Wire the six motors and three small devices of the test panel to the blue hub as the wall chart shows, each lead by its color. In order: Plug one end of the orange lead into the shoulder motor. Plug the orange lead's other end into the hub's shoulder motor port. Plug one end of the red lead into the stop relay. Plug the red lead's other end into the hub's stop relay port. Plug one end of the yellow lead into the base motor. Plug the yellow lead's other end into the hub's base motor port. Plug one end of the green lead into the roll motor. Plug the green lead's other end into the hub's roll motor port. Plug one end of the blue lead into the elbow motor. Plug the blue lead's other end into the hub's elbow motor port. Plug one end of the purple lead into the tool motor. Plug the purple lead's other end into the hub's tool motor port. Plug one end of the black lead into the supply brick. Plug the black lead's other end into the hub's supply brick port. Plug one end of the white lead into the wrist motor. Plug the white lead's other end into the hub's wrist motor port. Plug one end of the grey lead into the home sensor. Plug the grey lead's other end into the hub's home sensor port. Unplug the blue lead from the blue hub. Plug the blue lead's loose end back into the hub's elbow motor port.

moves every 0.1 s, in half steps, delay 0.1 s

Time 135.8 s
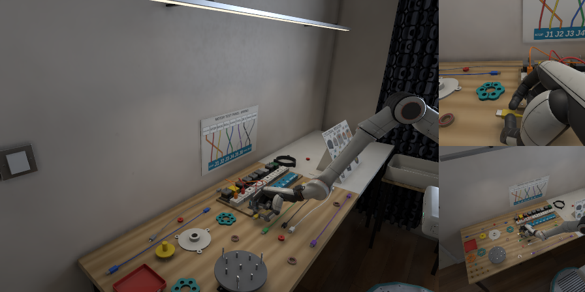C520 R539664496440575473443482580002t524549655i526580657m509563589r486560580l469559572e659542480

R518458501499484499500t501508496i501492496r499501499
R521446501499480499500
R524442499497478497500t501509496i501491495
R524442499499476496500t501511495i502490494
R524446499499476496500t501512494i502489493
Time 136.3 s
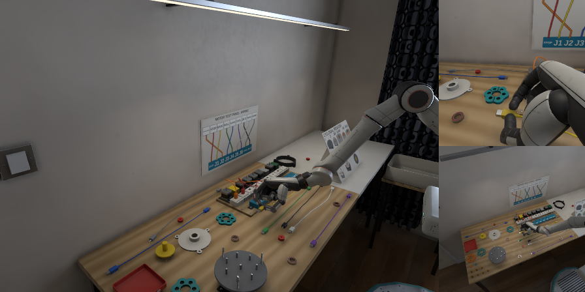C520 R543654495445576465432484571002t524549655i526580657m509564589r485561579l469559572e666533483

R525448500499478496500t502514494i503487493
R524450501497480497500t502515493i503486492
R523448500499480499500
R523448500500478497500
R524446499500478497500
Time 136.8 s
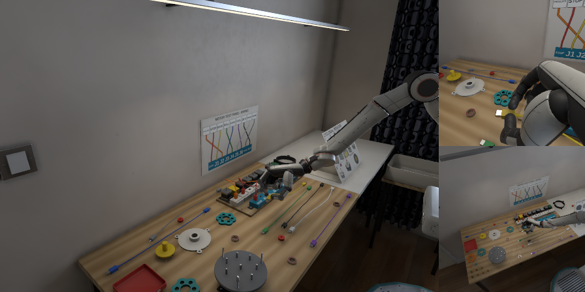C520 R550640494455577455419486557002t524549655i528579657m509564589r485561579l469559572e675524487

R524444499499478496500
R528440497499474496500
R541434498499470496500
R557424497500464494500
R572414493501458493500
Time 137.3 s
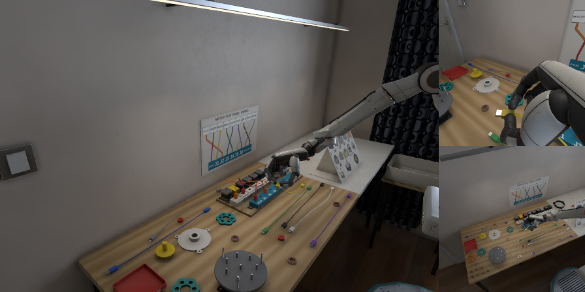C520 R558626493468578447408488538002t524549655i528579657m509564589r485561579l469559572e684517488

R582412491501452493500
R586410493501450493500
R588410494503450492500
R588408491503450492500
R588408488503450492500
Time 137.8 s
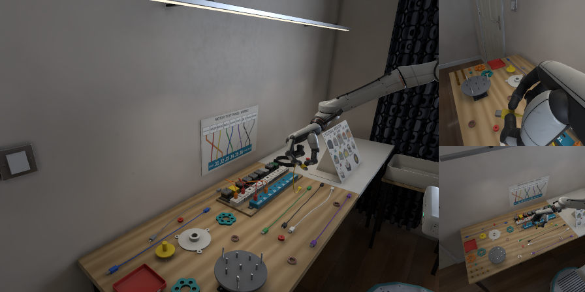C520 R583600490498582443400493493001t524549655i528579657m509564589r485561579l469559572e697509488

R589406490501450493500
R585410491501450493500
R574424505501452493500
R555442527500458492500
R513488561497472489500
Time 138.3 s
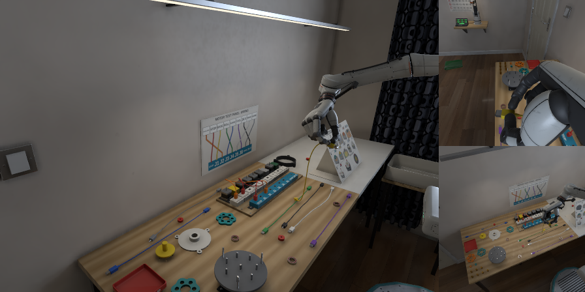C520 R605578490524584451412498453001t524549655i528579657m509564589r485561579l469559572e703507487

R471534589494488489500
R449560602
R452556596
R472534559
R492512520
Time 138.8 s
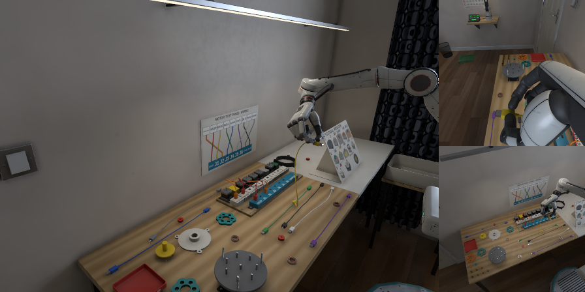C520 R597587513533581452416502446002t524549655i528579657m509564589r485561579l469559572e686522503

hold
Rt502513494i500488494
Rt502509496i500492496m500501499r500501499
Rt502507496i500494496
hold
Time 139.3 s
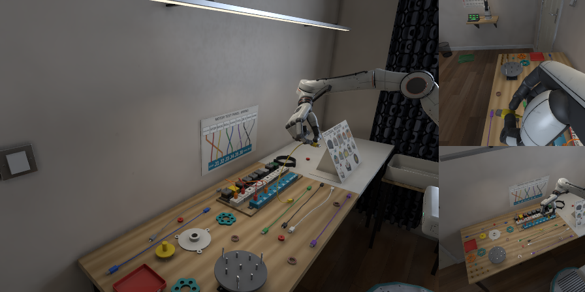C520 R597588513533581452416502446002t525549656i526580658m509564589r485561579l469559572e684525505

R500500500
Ri501493497
hold
hold
hold
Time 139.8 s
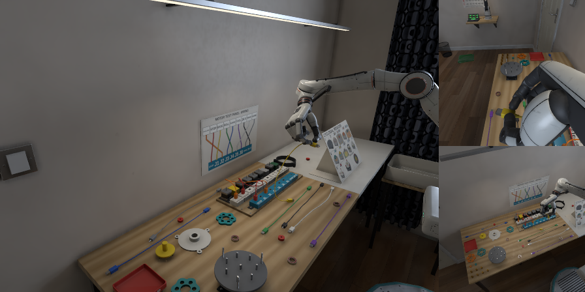C520 R596588513533581452416502446002t526549655i526580657m509565588r486561579l469559572e684525505

R480520542501500504500
R459544578506498508500
R454554575516496516500t500509496i502492496m500499501
R459546547526496525500t500510496i502491495
R466534526533494532500t500511495i502489494
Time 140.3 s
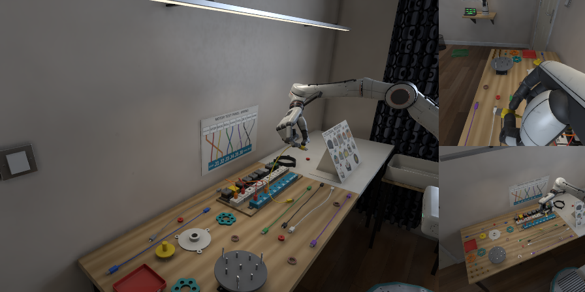C520 R587597527527587459417499444002t525549655i526580657m509564589r486561579l469559572e677536512

R469530517537494534500t501513494i502488493
R470530513538494535500t501514493i502487492
R470530513537494537500t502515493i503486492
R472530511537494537500
R475530511535494535500
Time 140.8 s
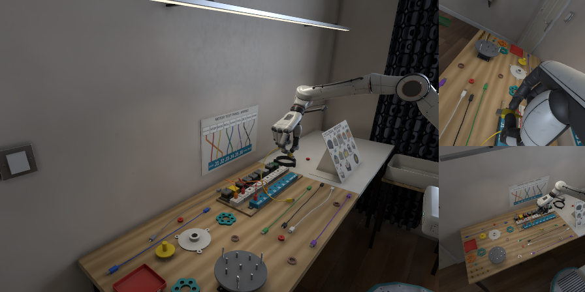C520 R577607533499599488422492438002t525549655i526580657m509564589r486561579l469559572e681528507

R476528510534494534500
R476528510531494534500
R476526510528494531500
R479526510527496530500
R480524509524496527500
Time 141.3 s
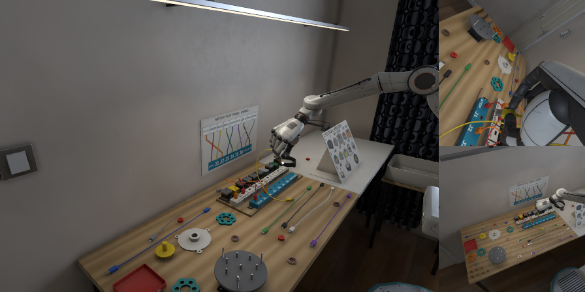C520 R568615537471595514428488431002t525549655i527580657m509564589r486561579l469559572e687520501

R483520506523496525500
R484520507521496524500t501513494i502488493
R484520507520496523500t501514493i502486492
R486520506517496523500
R486520506517496523500t502513494i502487493
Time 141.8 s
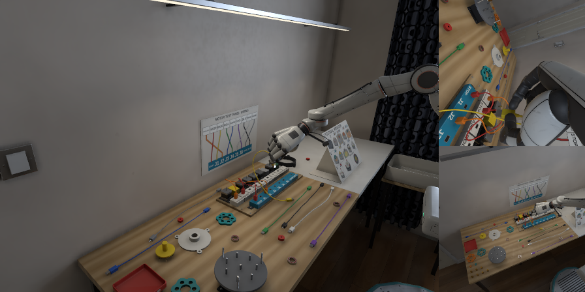C520 R562620540452583529433487427002t524549655i527580657m509564589r486561579l469559572e687519499

R486522506517496523500t502515493i503486492
R482522507517496523500
R476530513518496524500
R465540519518496521500
R446558531511498514500
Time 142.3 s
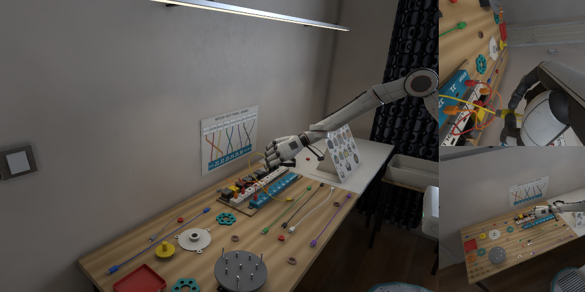C520 R555626543435566539438485423001t525549655i528580658m509564589r486561579l469559572e684523501

R434570538
R441574531
R458562517
R476544507
R489530503
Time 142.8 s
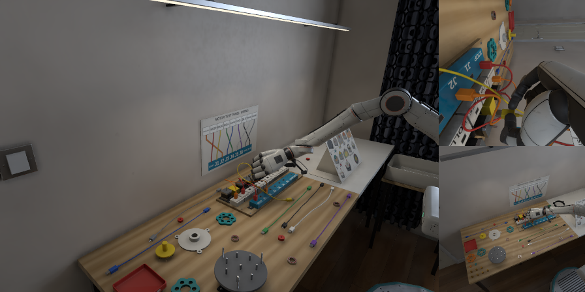C520 R539645551432560541440486421001t525549655i528580658m509564589r486561579l469559572e670542509

R497514500
Rt502512494i501487493
R501496499501500501500t501508496i500491495m500501499
Rt501507497i500493496
Ri500493496
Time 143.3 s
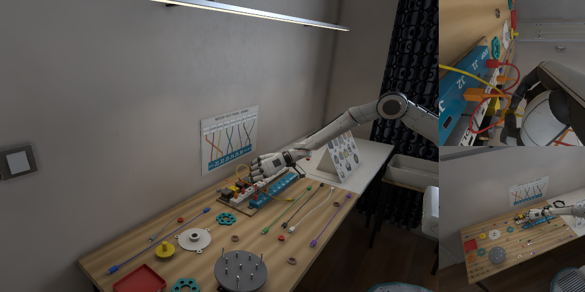C520 R538648551431559542440486421002t525549655i527580657m509564589r486561579l469559572e668546510

hold
hold
R503496500
hold
R503496500
hold
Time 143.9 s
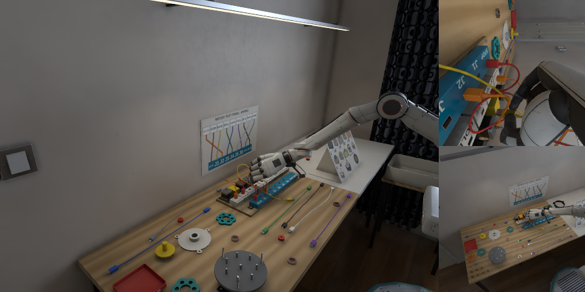C520 R538648551431559542440486421002t525549655i526580657m509565588r486561579l469559572e668546510

hold
R501510501506498500500
R500522500513498499500
R501532499513498499500m500499501
R501530499508498500500t500509496i501492496
R501524499t500508496
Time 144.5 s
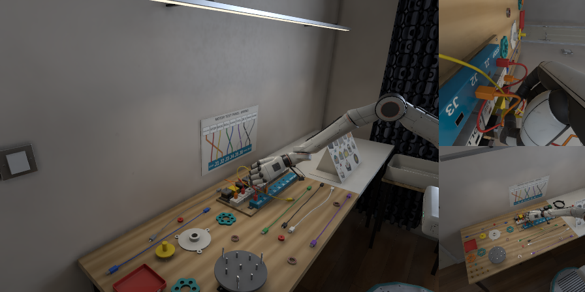C520 R538653551431557545441492420002t525549655i526580657m509564589r486561579l469559572e667548510

R501510499503500500500
R503504500t501508497
R503504500
R503504500
Rt501509496
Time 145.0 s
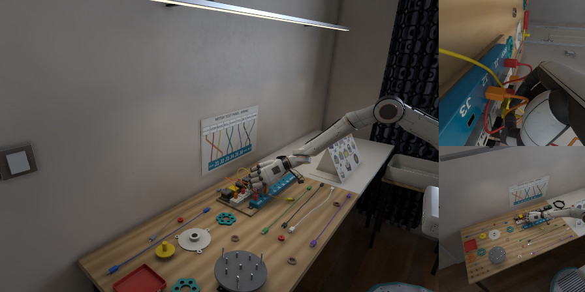C520 R537656551431556546441494419002t524549655i526580657m509564589r486561579l469559572e666550510

Rt501510496i502490495
R503504500t501511495i502489494
Rt502513494i502488493
Rt503514494i503486493
Rt503515493i503485492
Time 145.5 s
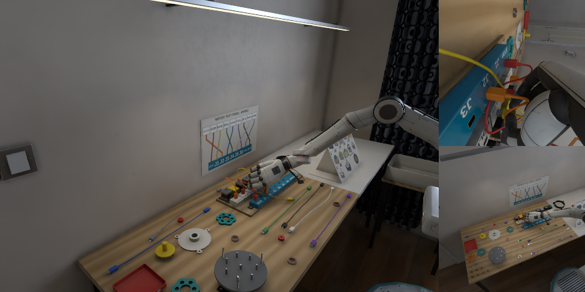C520 R537656551431556546441494419002t523549655i526580658m509564589r486561579l469559572e666550510

R503494500
R504486501t503515493
R503472500t502514494i502487493
R503464500t502510496i502490495m500501499
R501472499t502508497i502492496
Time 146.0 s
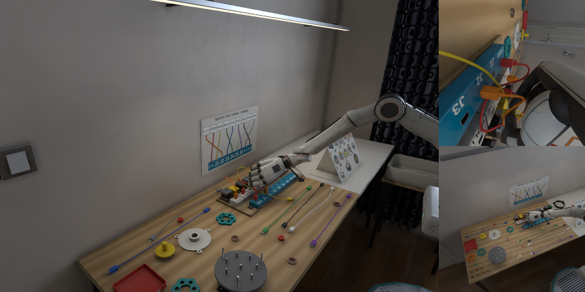C520 R537652551431556546441494419002t524549655i526580658m509564589r486561579l469559572e666548510

R503488500
Rt501509496i501491495
Ri501492495m500499501
Ri501492496
hold
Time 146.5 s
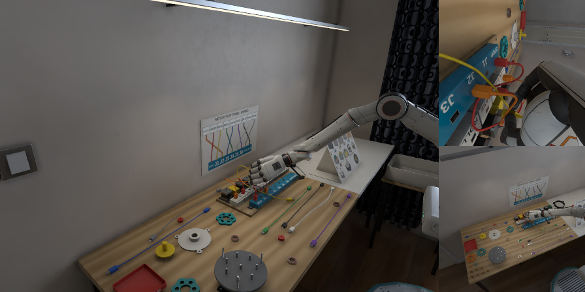C520 R538650551431556546441494419002t524549656i526580658m509564589r486561579l469559572e667546509

R501504499499500501500
R501514499499502501500
R503520500499502501500
R503520500
R503514500
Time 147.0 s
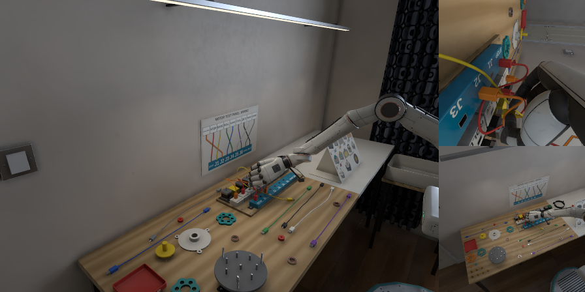C520 R538654551431556546440493420002t524549656i526580658m509564589r486561579l469559572e667548509

R500508500
R501504499
R503504500
R503502500
R503502500
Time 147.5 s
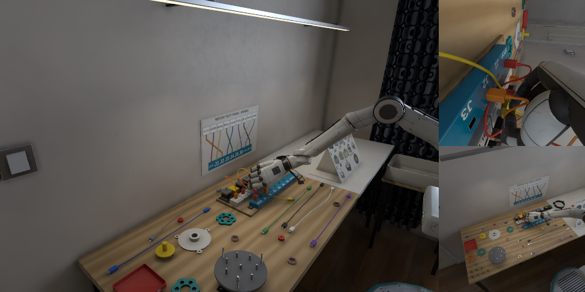C520 R537656551431556546441492420002t524549656i526580658m509564589r486561579l469559572e666550510

hold
Rt502510496i502490495
Rt502511495i502489494
Rt502513494i503488493
Rt502515493i503486492
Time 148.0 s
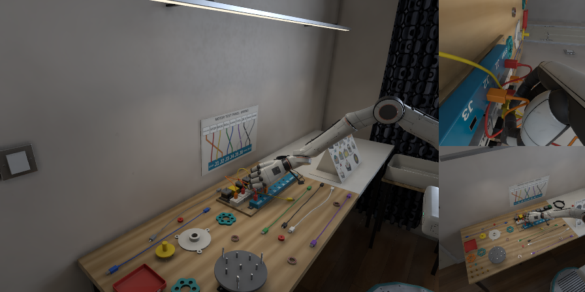C520 R537656551431556546441492420002t524549656i526580658m509564589r486561579l469559572e666550510

Rt502516492i503485491
R503502500
R503504500
hold
hold
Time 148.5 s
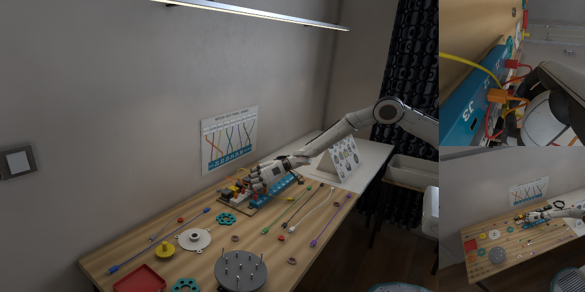C520 R537656551431556546441492420001t523549655i526580658m509564589r486561579l469559572e666550510

R503504500
R504506501
hold
R503506503
R501508501
R504508501
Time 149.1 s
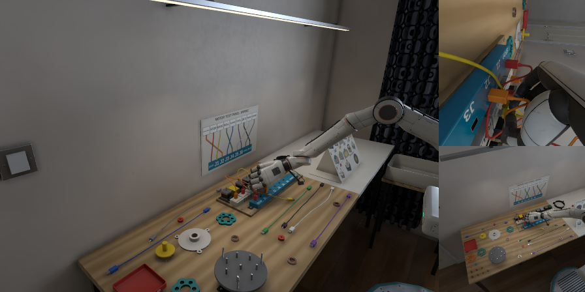C520 R537657551431556546441492420001t523549655i526580658m509564589r486561579l469559572e665551510

hold
R504504501
hold
hold
R503500500t503514493i502486492m500500501r500500501l500500501
R503496500t503508496i501494495m500499507r500500504l501499502
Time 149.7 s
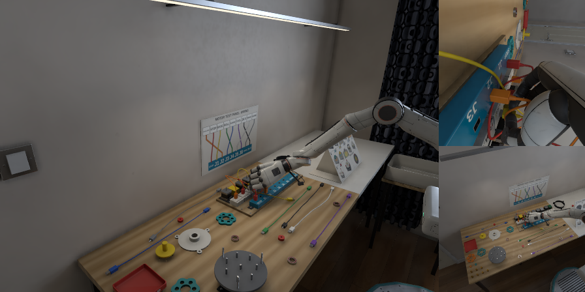C520 R537657551431556546441492420001t523549655i526580658m509564589r486561579l469559572e665551510

Rt502502498i500502498m500498512r500497511l501498506
R501492501t501499499i499505499m500499509r500497512l501497510
R500484503501504501500t501499500i499505500
R499476504503506500500t500498500i499504500m499500503r500499504l501499505
R496476504504510496500i500501500m499500503r500499502
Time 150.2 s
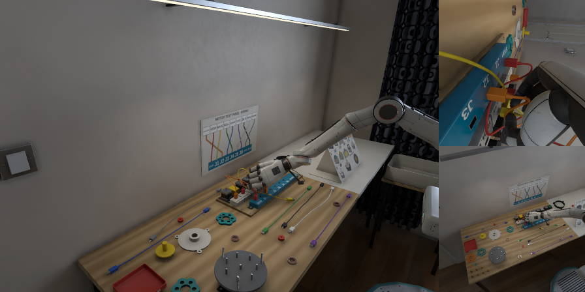C520 R537655551432556547439493421004t524549654i525585657m509562600r486558592l469556583e666550510

R493480507504512496500m500500503l500500502
R496486504504510499500m500500503l500500501
hold
hold
hold
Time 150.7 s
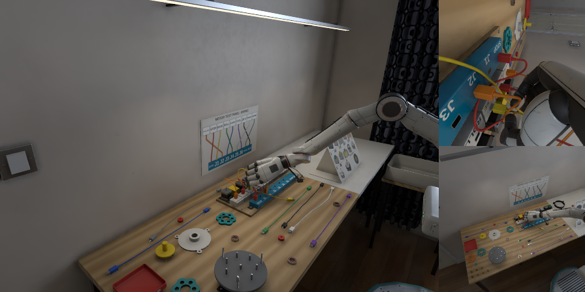C520 R536652553437556554434496425005t524548654i525586657m509561605r486557594l470556585e666547507

Rt500505501i500495500
R501500499
Rt500504500i500495500
Rt500503500i501495500
R501500501t500503500i501494500
R503504503t500503500i501494500
